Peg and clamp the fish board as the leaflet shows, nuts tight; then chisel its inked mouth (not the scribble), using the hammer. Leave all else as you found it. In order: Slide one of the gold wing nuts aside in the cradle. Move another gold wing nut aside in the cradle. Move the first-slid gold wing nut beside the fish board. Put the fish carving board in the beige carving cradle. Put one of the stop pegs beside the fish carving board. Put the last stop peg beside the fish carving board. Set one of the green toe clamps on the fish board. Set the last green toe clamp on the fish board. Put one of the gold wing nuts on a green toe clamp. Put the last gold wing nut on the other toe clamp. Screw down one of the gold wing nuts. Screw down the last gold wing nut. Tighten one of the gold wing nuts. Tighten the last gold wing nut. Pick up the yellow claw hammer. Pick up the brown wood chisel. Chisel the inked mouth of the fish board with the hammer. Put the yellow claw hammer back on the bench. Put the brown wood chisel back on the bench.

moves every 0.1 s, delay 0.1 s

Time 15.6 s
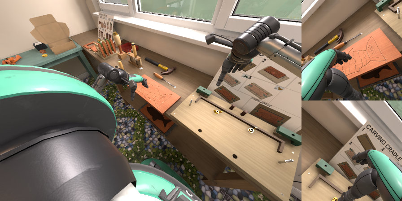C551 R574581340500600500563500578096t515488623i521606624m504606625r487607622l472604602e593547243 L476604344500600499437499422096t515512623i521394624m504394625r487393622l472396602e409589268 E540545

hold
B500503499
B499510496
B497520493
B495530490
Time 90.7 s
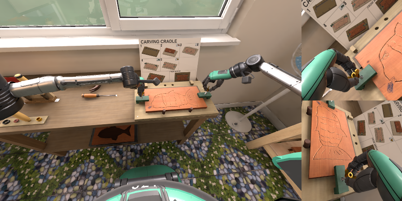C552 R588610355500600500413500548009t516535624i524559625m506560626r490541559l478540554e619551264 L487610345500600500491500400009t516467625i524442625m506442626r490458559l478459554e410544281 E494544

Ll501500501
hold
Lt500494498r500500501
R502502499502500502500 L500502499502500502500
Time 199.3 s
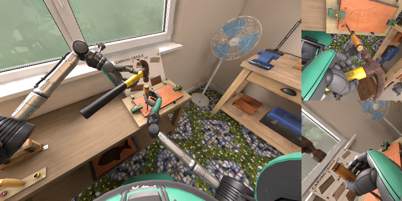C548 R496604353440495580580491560021t516528624i522565625m504564625r487562621l473561609e565608243 L484569345599501489501400498021t514470623i522434626m504434626r488434622l473434609e405569272 E494544

L501400498t508474491r500506498l500503499
L502458496t505474490l500501500
R500502499
L499509501t501474490i498518494r500502499
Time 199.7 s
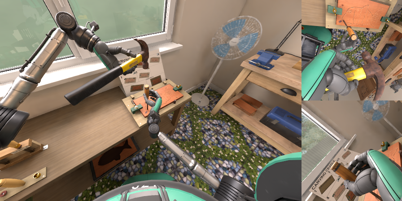C548 R496604353440495580580491560021t516528624i522565625m504564625r487562621l473561609e565608243 L484550344599501490501400498021t513471623i522435625m504434625r488434622l473433609e404558277 E494544

L499570502l500502500
L500613501i499519494
L500530499t500474491
L500412499t499475491i500520493l500502499e499464518
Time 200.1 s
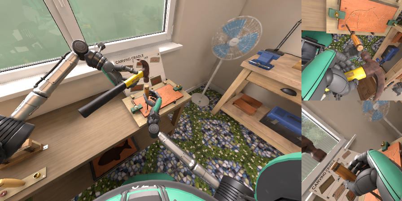C548 R496604353440495580580491560021t516528624i522565625m504564625r487562621l473561609e565607243 L484575345599501489501400498021t514470623i521433626m504434625r487434621l473435610e405569272 E494544

L501400498t507475491i499516494r501504499l500504499
L502458496
hold
L499510502t502475491m500509497
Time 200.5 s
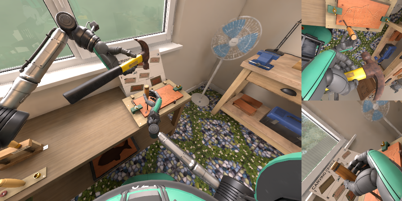C548 R496604354440495580580491560021t516528624i522565625m504564626r487562621l473561609e565608244 L484550344599501490501400498021t514470624i521434626m504434625r488433621l473434609e404558278 E494544

L499570503i499519494
R500502500 L500613501
L500530499t500475490m501509497
L500412499e499465518
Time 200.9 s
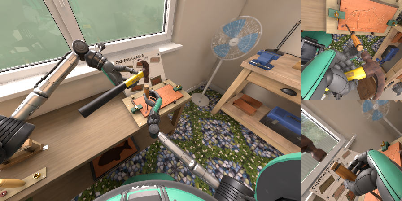C548 R496604353440495580580491560021t516528624i522565625m504564626r487562621l473561609e565607243 L484575345599501489501400498021t514469623i521433626m503433626r488433621l473433609e405569272 E494544

L501400498t508475491i499516494l500502500
L502458496t504476491i499518494l499500500
hold
L498510502
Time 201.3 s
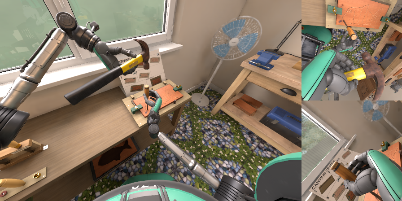C548 R496604354440495580580491560021t516528624i522565625m504564626r487562621l473561609e565608244 L484550344599501490501400498021t513470623i520434626m504433626r488433621l473432609e404558278 E494544

L498570503t501476491i500519494l500502500
L500613501
L500530499
L500412499t500477492l501502500e499465518
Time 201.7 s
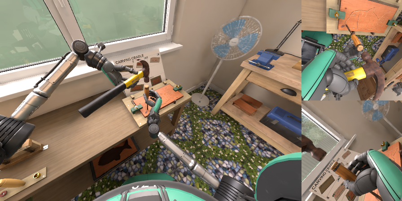C548 R496604353440495580580491560021t516528624i522565625m504564626r487562621l473561609e565607243 L484575345599501489501400498021t514469623i521433626m504433626r488433621l472433609e405569272 E494544

Rt499525491i498484495r501498500 L501400498t507476492i499516495l500503499
L502458496i499517494l500501500
hold
L499510502t502477492m500509497r500502500
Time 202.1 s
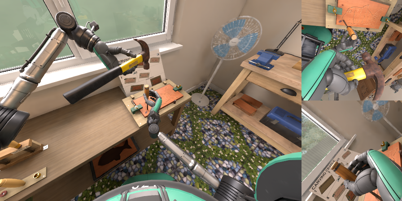C548 R496604354440495580580491560021t516528624i522565625m504564626r488562622l473561609e565608244 L484550344599501490501400498021t513470624i521434626m504434626r488433621l473432609e405558277 E494544

L499570503i500519494l500502500
L500613501t500477491
L500530499t500476491r500502499
L500412499e499465518
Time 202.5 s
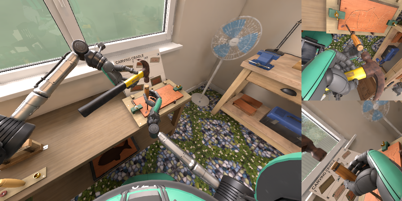C548 R496604353440495580580491560021t516528624i521565625m504564626r488563622l473561609e565607243 L484575345599501489501400498021t514470624i521433626m504433626r488433622l472434609e405569272 E494544

R501502499 L501400498t508476492i499515495l500504499
L502458496
Lt504476491
L499510502t501477491i499518494r500501500l500501500
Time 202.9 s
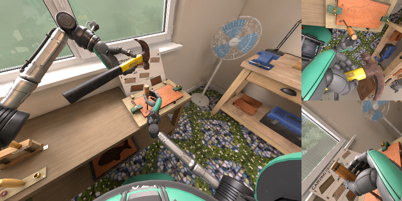C548 R496604354440495580580491560021t516528624i521565625m504564626r488563622l473561609e565608244 L484550344599501490501400498021t514470624i521434626m504434626r488433621l473433609e404558278 E494544

L499570503
L500613501
R500503499 L500530499e498511492
Rt499524492i499485495r500497499 L500412499t500477492i500519494r500503499e499464518
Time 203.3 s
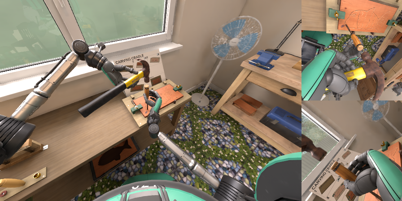C548 R496604354440495580580491560021t516528624i521565625m504564626r488563622l473561609e565607243 L484575345599501489501400498021t513469623i521433626m504433626r488433622l472433609e405569272 E494544

L501400498t508476492i500516495l500503500
L502459496t504475491i499518494m500510496l500501500
R500503500
L498510502t503476491i499518494r500502500l500502500
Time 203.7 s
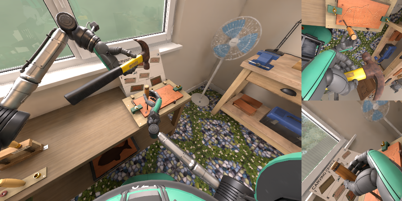C548 R496604354440495580580491560021t516528624i521565625m504564626r488562622l473561609e565608244 L484550344599501490501400498021t512470623i521434626m504434626r488433621l473432609e405559278 E494544

L499570503
L500613501t501476491m501509497
L500530499
L500412499e499465519
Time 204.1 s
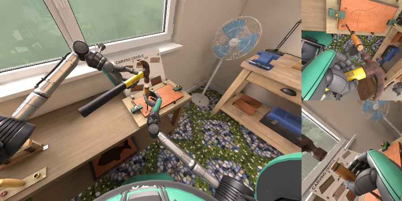C548 R496604354440495580580491560021t516528624i521565625m504564626r488562622l473561609e565607244 L484575345599501489501400498021t513469623i520433626m504433626r487433622l473434609e405569272 E494544

Rt497524491 L501400499t508476492i500516495r500506498l500503499
L502458497t504476491i500518494l500501500
hold
Lt502477491r501502500
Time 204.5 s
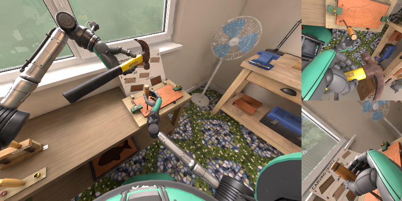C548 R496604354440495580580491560021t516528624i521565625m504564626r488562622l473561609e565608244 L484550344599501490501400498021t513470623i521434626m504434626r487433621l473432609e405558278 E494544

Li499518494l500502500
hold
L500499500t500477492
L497499502
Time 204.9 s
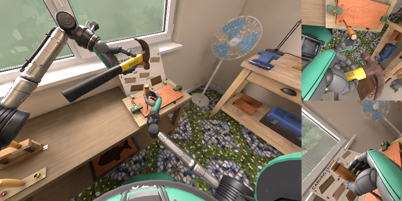C548 R496604354440495580580491560021t516528624i521565625m504564626r488562622l473561609e565607243 L484549344599501490501400498021t513470623i521433626m504434626r488433622l473434610e405558277 E494544

L496499503
hold
L500538501t499477491l501502499
L500606501
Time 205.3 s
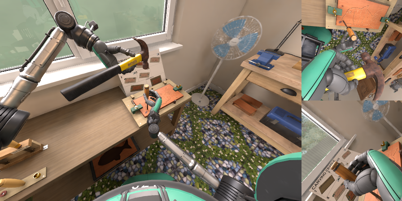C548 R496604354440495580580491560021t516528624i521565625m504564626r488562622l473561609e565607243 L483550345599501490501400498021t513470623i521434626m504434626r488433622l473434610e405558278 E494544

L500584500
L499462499l501501500e498484507
L500395500t509476492i500514496r500506498l500503500
L502427497i500517494m500510496r500505498
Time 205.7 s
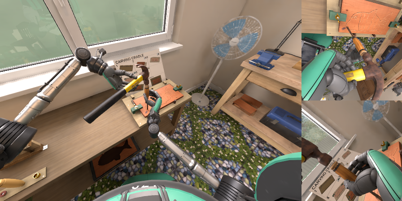C548 R497604353440495580580491560021t516528624i521565625m504564626r488562622l473561609e565607243 L483568345599500490500400499021t510470623i521434626m504433626r488432622l473432609e405566273 E494544

L502482497t505475491r500504499
R500503500
L498537502t501476491i499520494r500501500l499501500
L499606503t501475491r500502499
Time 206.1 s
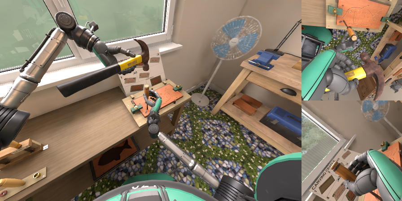C548 R496604354440495580580491560021t516528624i521565625m504564626r488562622l473561609e565608244 L483550345599501490501400498021t514469623i521433626m504434626r488434622l473433609e405558278 E494544

L500583501t501475490r500503499l500502500
Rt496524492 L500461499t501475490r500503499e498484508
L501395499t508474491i499515495l501504499
L502428497t505477492i499519494l500503499
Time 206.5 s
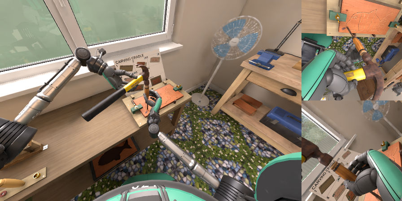C548 R497604353440495580580491560021t516528624i521565625m504564626r488562622l473561609e565607243 L483567345599500490500400498021t513469623i521433626m504433626r487432622l472432610e405566273 E494544

L501482498
Lt501477491i500518494m501509497r500502500
L499537502
L500606503
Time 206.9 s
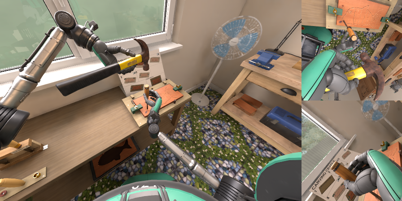C548 R496604353440495580580491560022t516528624i521565625m504564626r488562622l473561609e565608243 L483549345599501490501400498021t515469623i521432626m504433626r488434621l473435609e405558278 E494544

L500583500
L500461498e498484507
L500395499t507475491i499514495r501506498l501504500
L502427497t503477491i499519494
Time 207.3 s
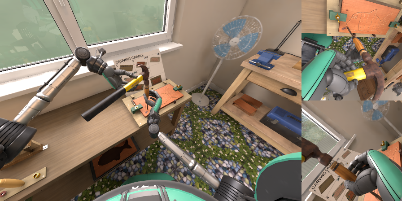C548 R497604353440496580580491560022t514528624i521565625m504564626r488562622l473561609e565607243 L483567345599500490500400499021t514469623i522432626m504433626r487433622l472433609e405566273 E494544

hold
L500498500t501475491r500502500l500501500
L499537502
L499605502
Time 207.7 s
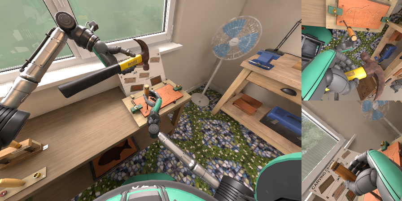C548 R496604353440495580580491560022t514528624i521565625m504564626r488562622l473561609e565607243 L483550345599501490501400498021t516469623i522432626m504433626r488434622l473435609e405558278 E494544

Rt499524491 L500583500
L500461499t500475490r500503499l500501500e498484507
L500395499t506475490i499515495r500507498l500504499
L502427496t502477491i499520494m500511496r500505498
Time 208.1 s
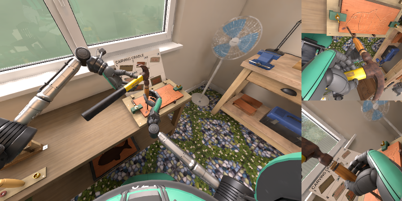C548 R497604353440496580580491560022t514528624i521565625m504564626r488562622l473561609e565607243 L483568345599500490500400498021t515468624i522432626m504432626r488433622l473433609e405566273 E494544

hold
Rt500524492 L499498501
L498537503
L500605502t500476490r500502500
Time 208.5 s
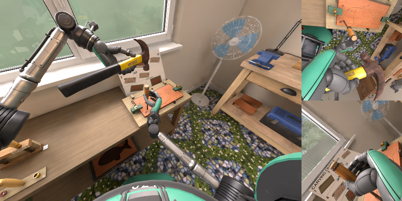C548 R496604353440495580580491560022t514528624i521565625m504564626r488562622l473561609e565608243 L483550345599501490501400498021t517469624i522432626m504433626r487434621l473434609e405558278 E494544

L500584499
L500462498e498484507
L500395500t506475491i498515495r501507498l500504500
L502427497t502477491i498519494r501505498l500501500
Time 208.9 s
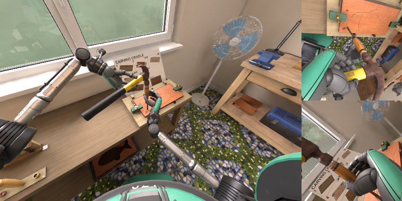C548 R497604353440496580580491560022t514528624i521565625m504564626r488562622l473561609e565607243 L483568345599500490500400499021t515468623i522432626m504433626r487433622l473432609e405566273 E494544

L501482497
Rt501524492 L500498500m501509497r500502500l500501500
L499537502
L500606503
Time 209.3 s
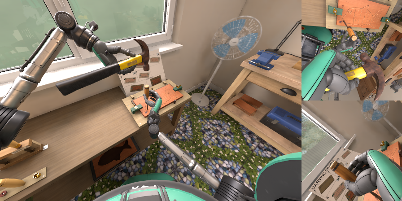C548 R496604353440495580580491560022t514528624i521565625m504564626r488562622l473561609e565607243 L483550345599501490501400498021t517469623i520432626m504434626r487435621l473434609e405558277 E494544

L500583500
L500461498t499477491r500504499l500501500
L500395499t506476491i500515495r501507498l500504499e499457522
L502427496t502478492i500520494l500502500
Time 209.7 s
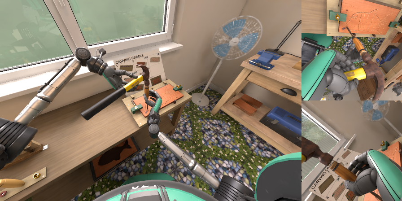C548 R497604353440496580580491560022t515528624i521565625m504564626r488562622l473561609e565607243 L483568345599500490500400498021t516468623i520432626m504433626r487433622l473433609e405566273 E494544

L501482497t500477491i500519494l500501500
hold
L499537502
L500605503
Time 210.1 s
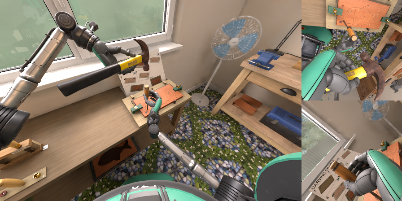C548 R496605354440495580580491560022t515528624i521565625m504564626r488562622l473561609e565608243 L483550345599501490501400498021t518469623i521432626m504433626r488435622l473435609e405558278 E494544

L500583500t498477491r500502499l500501500
L500461498
L500395499t505475491i499515495r500506498l500504499e499457522
L502427497t501477491i499519494m500510496r500504499l500502500
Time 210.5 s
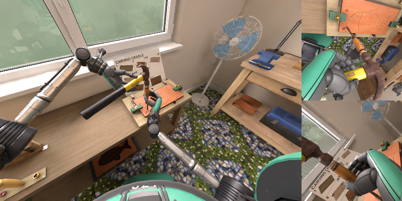C548 R497604353440496580580491560022t515528624i521565625m504564626r488562622l473561609e565607243 L483575345599500489500400499021t515470623i521434626m504433626r487433622l473433609e405566273 E494544

Rt502525492
L499498500
hold
hold
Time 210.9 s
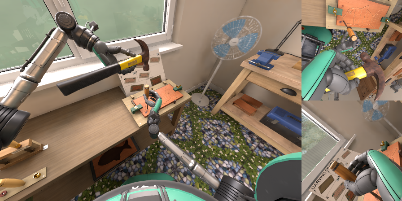C548 R496605353440495580580491560022t515528624i521565625m504564626r488562622l473561609e565608243 L483550345599501490501400498021t517469623i520432626m504434626r487435622l473436609e405558278 E494544

L501498499t499476491i500520494l500502500
hold
L501498499
hold
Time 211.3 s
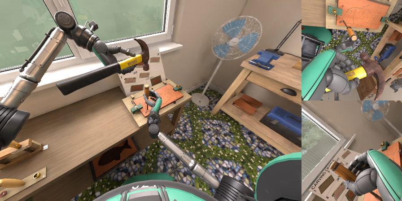C548 R496605353440495580580491560022t515528624i521565625m504564626r488562622l473561609e565607243 L483550345599501490501400498021t517469623i520432626m504434626r487435621l472436609e405558277 E494544

Lt498476491l500502500
hold
Re504499504
Re513496515
R500500500e520492525 Lt497476491l501503499
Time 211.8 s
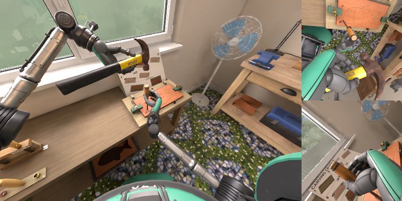C548 R497605353440496580580491560022t515528624i521565625m504564626r488562622l473561609e566607244 L483550345599501490501400498021t517469623i520432626m504434626r487435622l472437610e405558277 E494544

Re522489530
Re520486531
Re518485531
Re515483531
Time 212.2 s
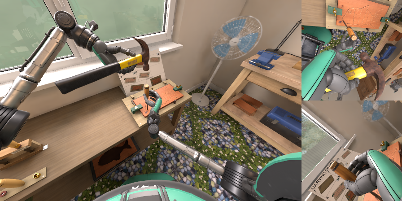C548 R496604353440495580580491559022t515528624i521565625m504564626r488562622l473561609e574603255 L483550345599501490501400498021t517469624i520432626m504434626r487435621l472438609e405558277 E494544

Re513482531 Lt496476490i501519494l501501500
R500498500e510483526 L496498499
R500492501e506490515 L487496499
R500483500e504495506 L476494499501501501500
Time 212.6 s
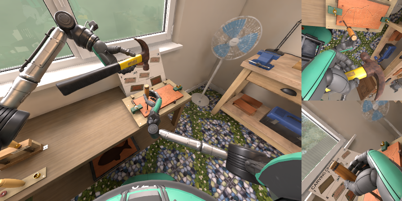C548 R497605353440496580580491559022t515528624i521565625m504564626r488562622l473561609e579596267 L482550345599501490501400498021t516469624i521433626m504434626r487435622l473436610e405558277 E494544

R500474499500500500500e505496503 L468494499502502502500
R500472499497501497500e505495504 L467495501505503503500
R500475500491501493500 L476499505507505506500
R500480500487500490500t503525491r499498500 L486501509509507508500
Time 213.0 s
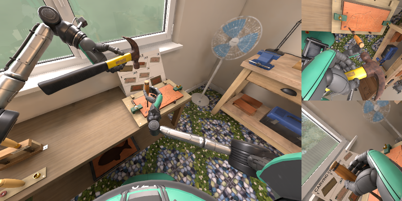C548 R497596354440498580580491559022t515528624i521565625m504564626r488562622l473561609e582594270 L471548345599504487503400495021t516469624i522433626m504434626r487435622l473436610e401556275 E494544

R501482501486498489500 L493503510510508508500
R501484501487494489500 L496504510510507508500
R501486501491487492500r500497499 L496504510510507509500
R502489501495483494500 L496503509510507509500
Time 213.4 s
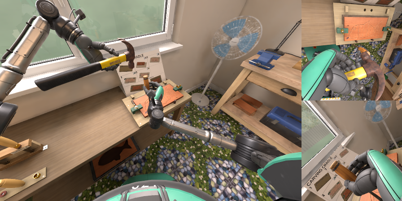C548 R497590354439523576576491564021t515528624i521565625m504564626r487562622l473561609e585590272 L465551349596518478513403481021t516469624i522433626m504434626r487435622l473436610e403551278 E494544

R503492502497481496500 L496503509510507508500
R503494502498483497500 L497503508509506507500
R502496501499489498500 L497501505506504505500
R501497500499493499500 L498500502504502503500
